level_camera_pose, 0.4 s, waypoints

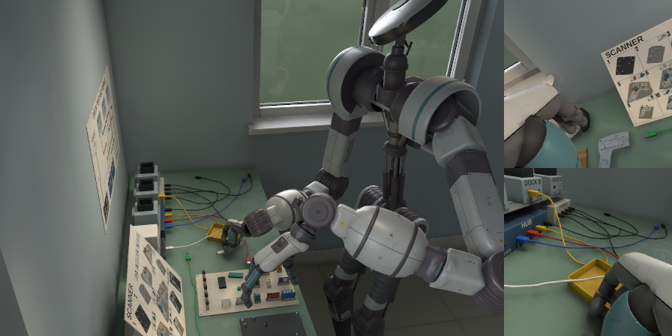R -102 1173 1472, -42 91 -4, -17 -4 98, 14, tips 24 34 133, 25 83 136, 9 54 92. L 55 860 911, 0 100 0, 89 0 46, 119, tips 21 14 152, 30 -130 154, 6 -130 154. Base. Camera 1911, 0 49 87, 100 -1 0
R475793618458591496483496598014t500500500i500500500m500500500 L514715478500600500589500546119t500500500i500500500m500500500 B500500500

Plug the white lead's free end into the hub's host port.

R478791617458591494483498599011t500501500i499497500
